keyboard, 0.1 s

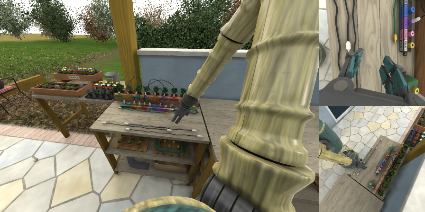R 129 525 599, -20 92 35, 43 -24 87, 56. Base. Head -36 35. Camera 615, 0 57 82, 100 0 0

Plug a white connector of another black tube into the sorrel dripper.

> d18 f2 s8 k3 q2 l2
